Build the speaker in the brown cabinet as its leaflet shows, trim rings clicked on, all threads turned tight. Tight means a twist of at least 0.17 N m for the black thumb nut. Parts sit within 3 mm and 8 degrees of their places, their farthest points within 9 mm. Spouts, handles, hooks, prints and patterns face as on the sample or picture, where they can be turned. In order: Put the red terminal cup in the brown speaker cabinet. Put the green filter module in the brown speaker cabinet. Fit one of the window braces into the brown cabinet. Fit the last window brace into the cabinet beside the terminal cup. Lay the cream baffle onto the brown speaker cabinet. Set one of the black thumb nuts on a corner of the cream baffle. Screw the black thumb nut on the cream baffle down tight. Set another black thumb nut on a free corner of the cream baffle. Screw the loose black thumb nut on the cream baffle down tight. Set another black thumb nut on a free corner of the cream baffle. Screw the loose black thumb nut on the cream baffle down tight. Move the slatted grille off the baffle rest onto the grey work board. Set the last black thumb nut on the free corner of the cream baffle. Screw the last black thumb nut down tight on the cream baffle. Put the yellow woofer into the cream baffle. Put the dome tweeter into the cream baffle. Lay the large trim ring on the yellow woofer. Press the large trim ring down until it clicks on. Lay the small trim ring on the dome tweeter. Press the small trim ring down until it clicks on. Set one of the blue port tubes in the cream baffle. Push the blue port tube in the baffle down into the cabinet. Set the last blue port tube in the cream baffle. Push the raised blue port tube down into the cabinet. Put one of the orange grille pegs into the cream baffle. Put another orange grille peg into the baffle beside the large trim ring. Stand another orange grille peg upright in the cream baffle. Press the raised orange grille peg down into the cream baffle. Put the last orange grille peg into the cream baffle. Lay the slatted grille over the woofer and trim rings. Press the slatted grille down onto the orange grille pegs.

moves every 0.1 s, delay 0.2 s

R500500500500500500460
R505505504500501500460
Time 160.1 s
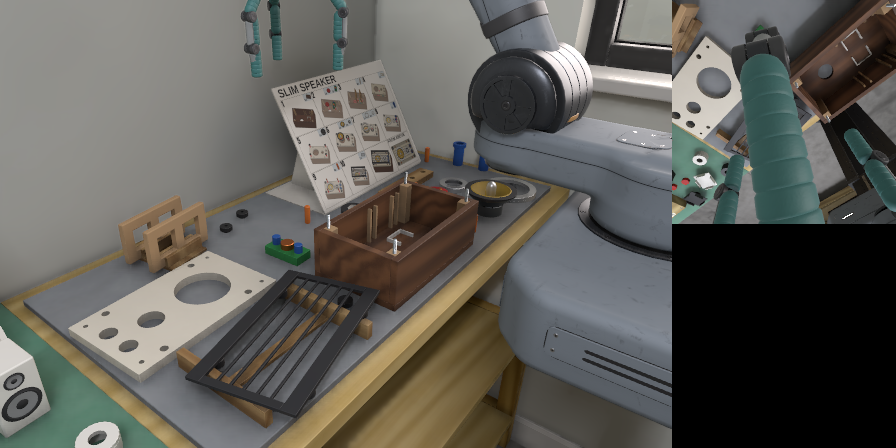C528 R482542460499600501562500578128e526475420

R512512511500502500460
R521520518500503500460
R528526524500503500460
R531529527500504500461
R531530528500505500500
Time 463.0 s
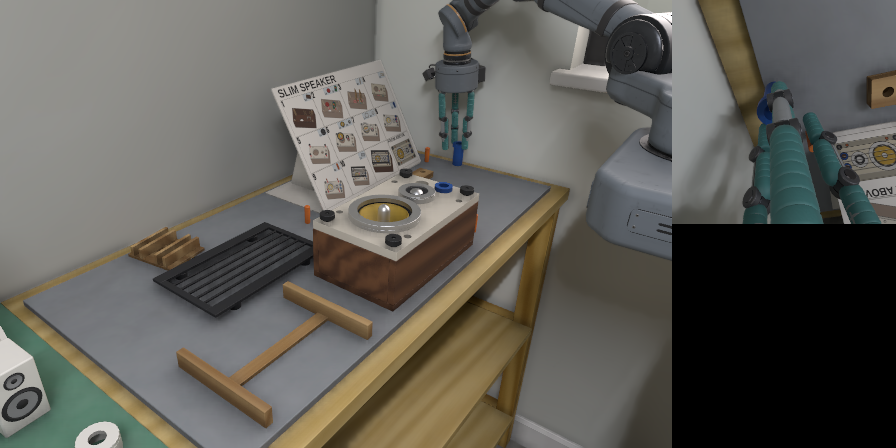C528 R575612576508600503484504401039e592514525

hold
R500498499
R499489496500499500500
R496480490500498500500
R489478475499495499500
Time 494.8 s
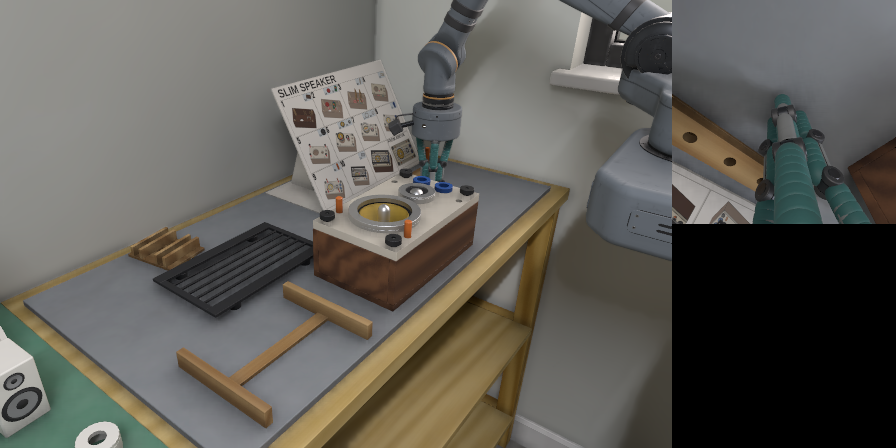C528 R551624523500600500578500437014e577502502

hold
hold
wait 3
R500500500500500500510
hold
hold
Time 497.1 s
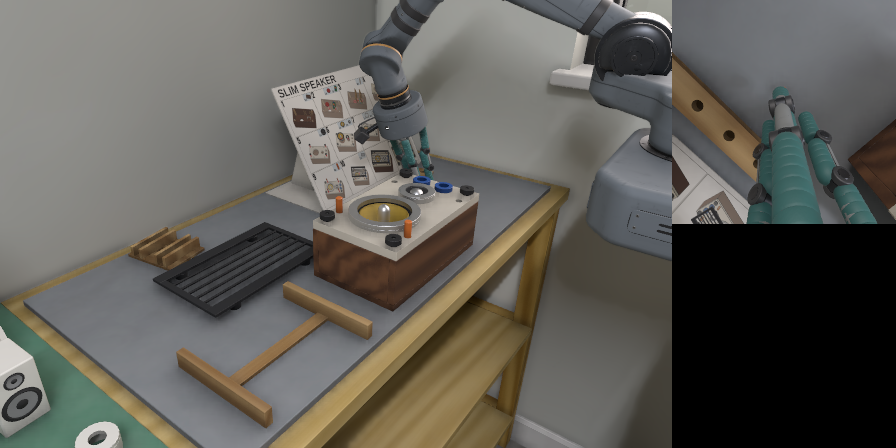C528 R545616520536592513574481435029e557505492

R489501496507499482500
R491500497506500485500
R493500497505500490500
R497500499503499495500
R500500500501499498500
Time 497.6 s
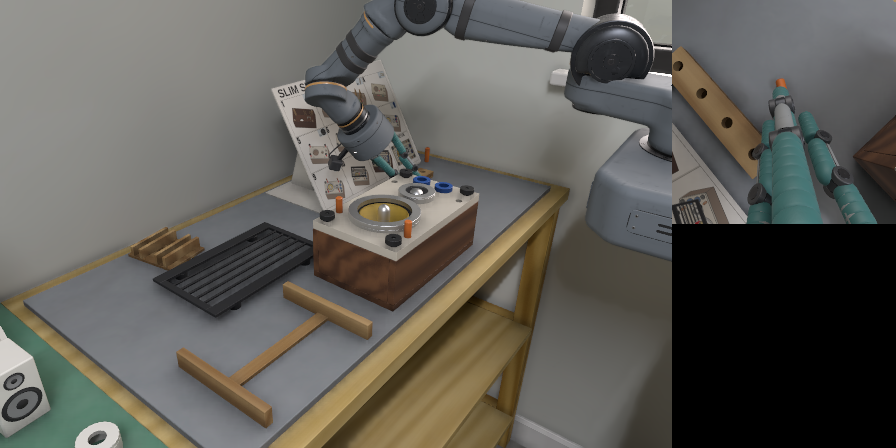C528 R539616518562575523566467432029e536523484

R500500500
hold
hold
hold
R508506501500498500500
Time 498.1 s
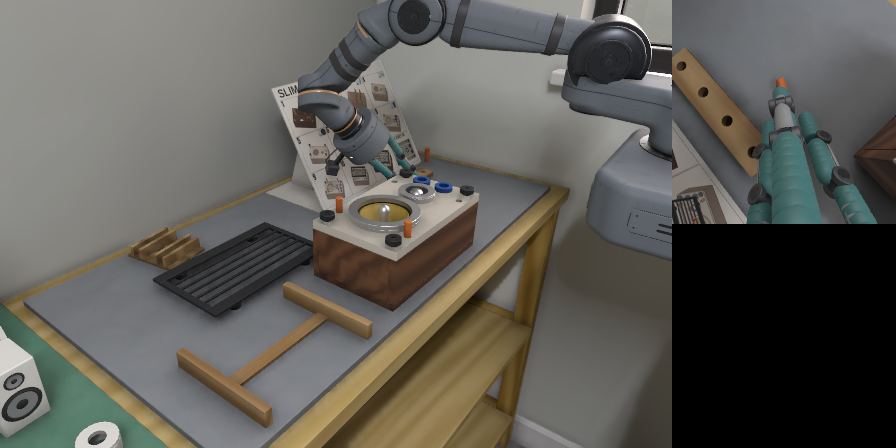C528 R538616518564573524565466432029e534526482

R515511502500496500500
R517514504500496500500
R513513505500498501471
R508509503
hold
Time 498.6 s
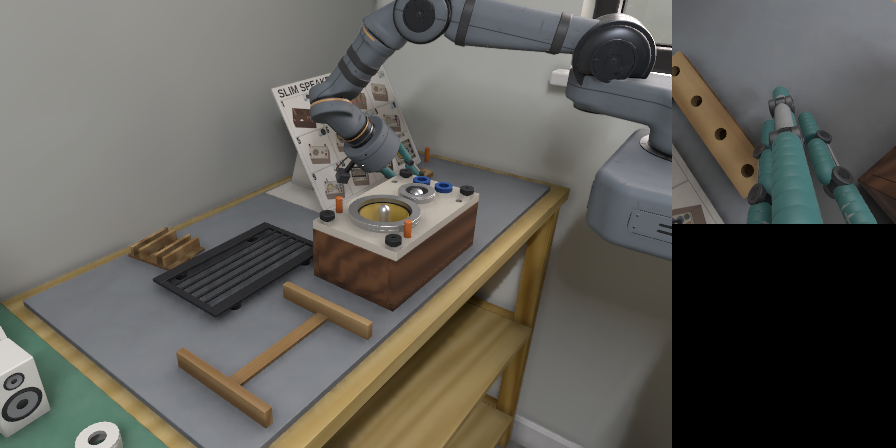C528 R544621519563573528568466435029e536526483

hold
R499500500
hold
hold
hold
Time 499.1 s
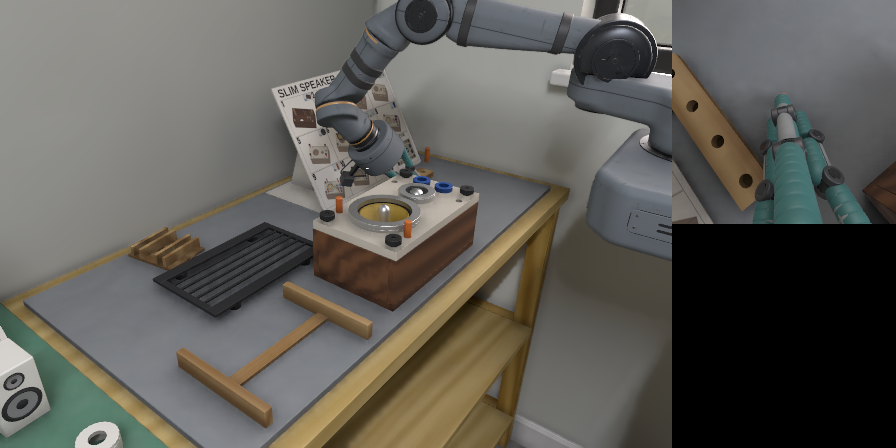C528 R545623520562573528569466435014e537526484

R500498500
R499488498497499500500
R498477496493498501500
R495472492485495503500
R492473487476491505500
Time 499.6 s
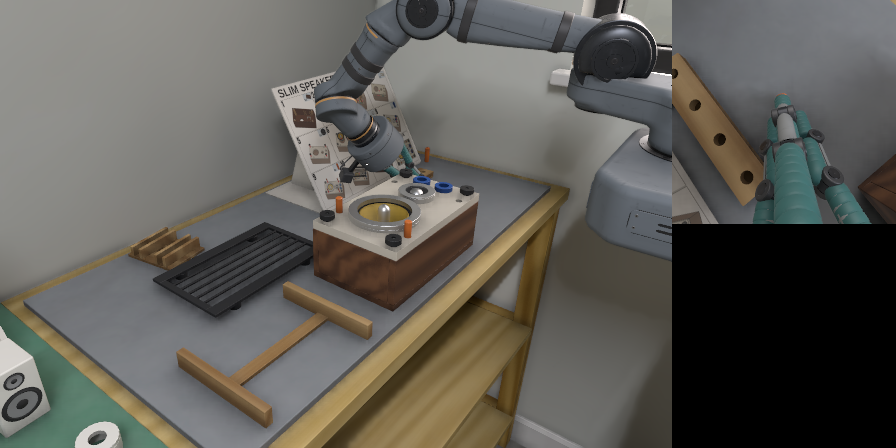C528 R545619519561574526569465437014e537524484

R490474484472489506500
R490475484471489507500
R490475484472488509500
R490474484473488511500
R490474484473487512500
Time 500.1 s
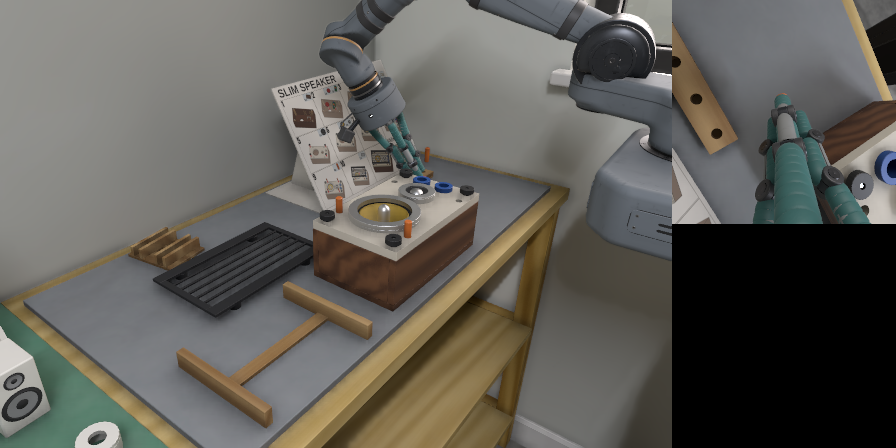C528 R540605512550587500583453471014e545508488

R490474484473487512500
R489474484474487514500
R489474484475487515500
R489474484476487516500
R489474484477488517500
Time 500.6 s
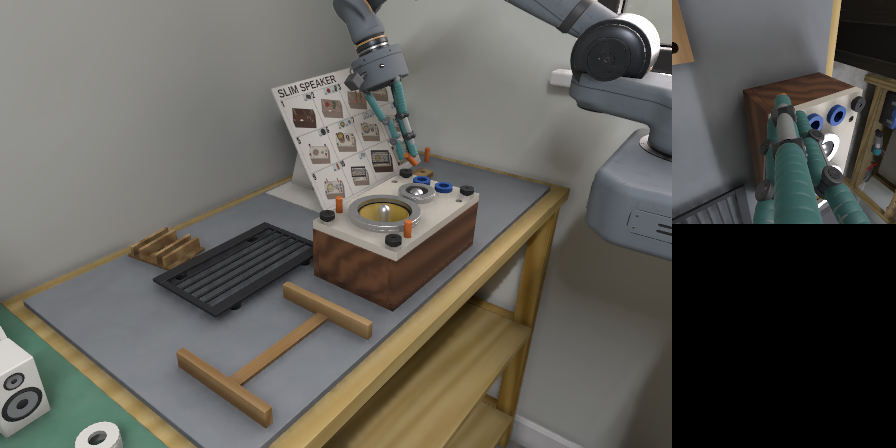C528 R534590503532589468595471513014e553501494

R490474484477488519500
R490476484477488520500
R490483484478489521500
R490494484480490520500
R493518489486493514500
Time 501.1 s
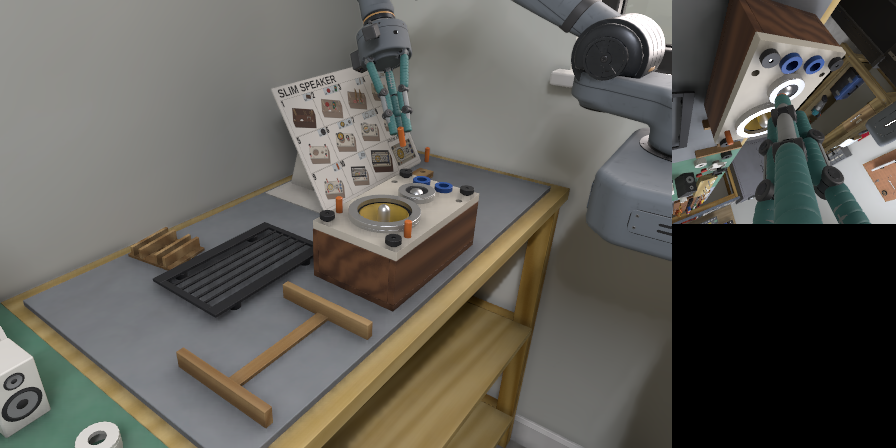C528 R529577494514578438591515539014e559502501

R497537495493497508500
R499539498
R500528500500500501500
R500514500
hold
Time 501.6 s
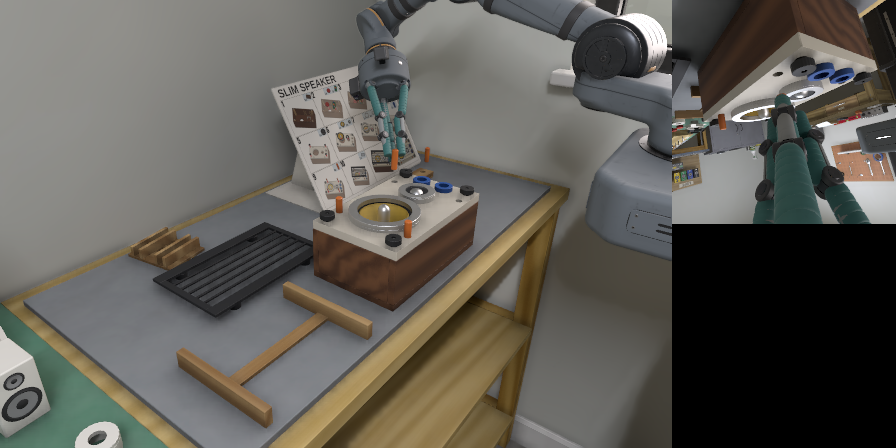C528 R526589491507567426583538542014e558513507

hold
hold
R500501500
R501503499
R501504499501500499500
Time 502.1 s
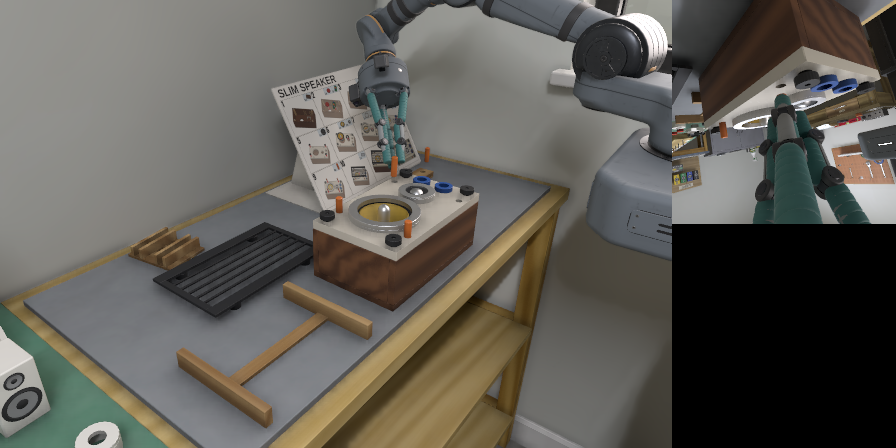C528 R526591491507568427582538542014e558515507

R501505499
R501506499501500499500
R500506499
R500506500
R500506501
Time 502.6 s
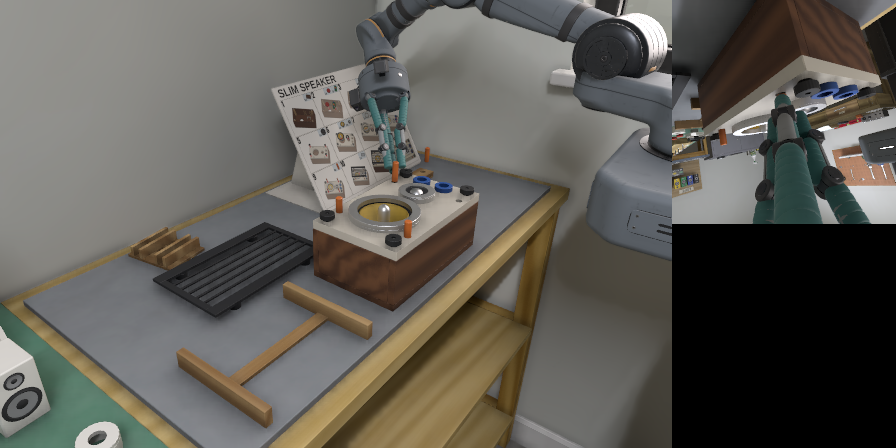C528 R527594490507568427583536542014e557515507

R500507501
R500500500
hold
hold
hold
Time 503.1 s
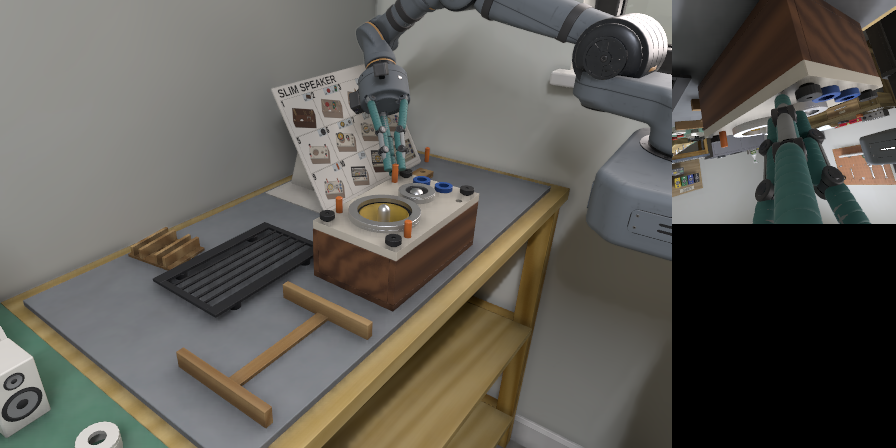C528 R527595490507568427583536542014e557516508

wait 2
R500501501
R500503501
R500504501
R500506501
hold
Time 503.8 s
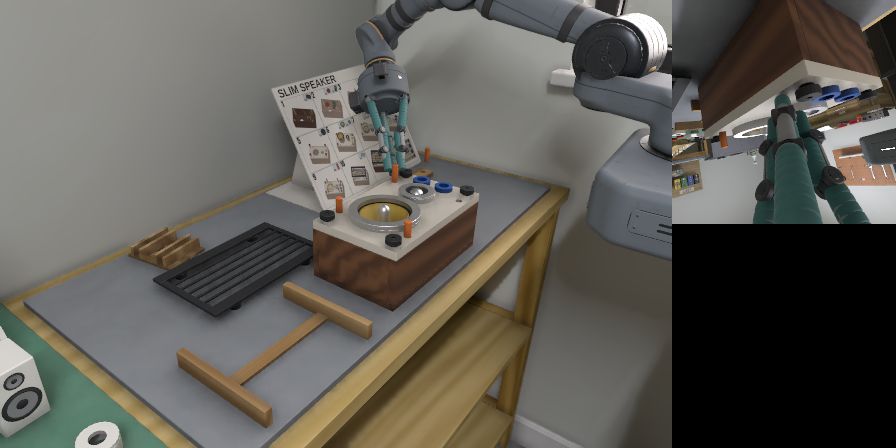C528 R527595490507568427583536542014e557516507

hold
hold
R500508500
R500510500
R500511499
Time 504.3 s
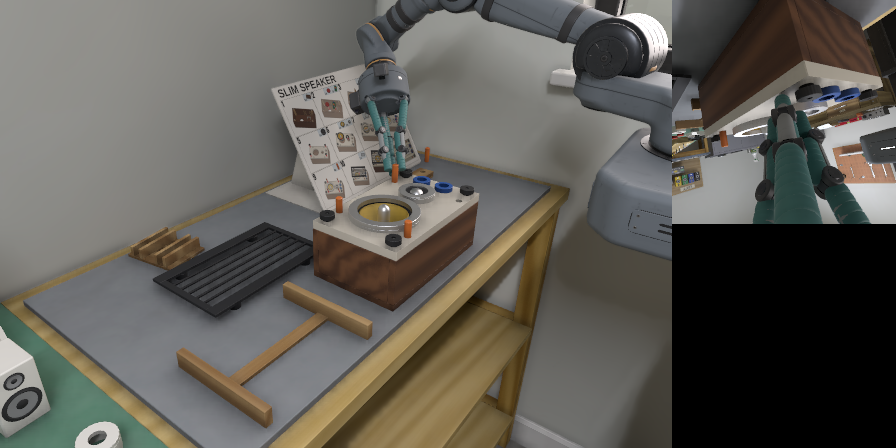C528 R527595490507567426583537541014e557517508

R500513499
hold
hold
hold
R500508499
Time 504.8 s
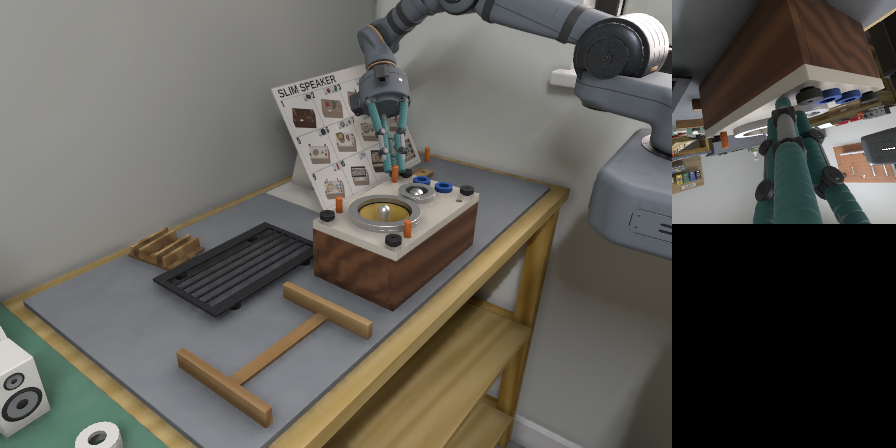C528 R527595490506567426583537541014e557518508

R500505499
R500502500
R500499500
hold
hold
R500499500500500500510
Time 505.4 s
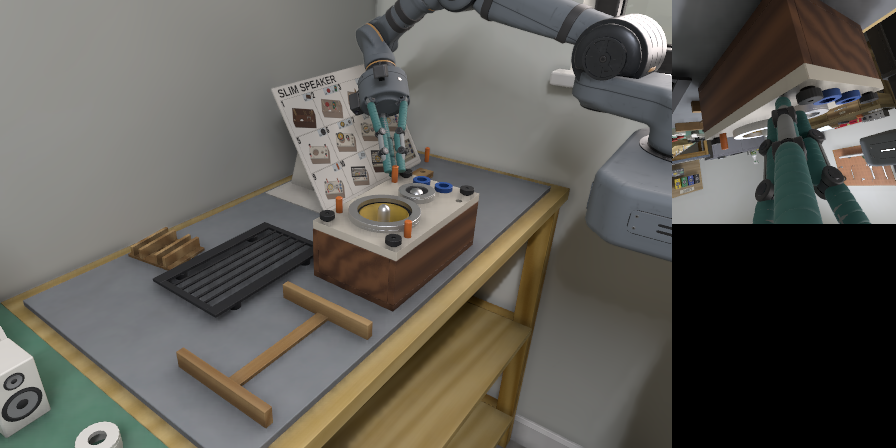C528 R527595490507568427583536542014e557517507

R500499500500500500506
hold
hold
hold
hold
R500499502
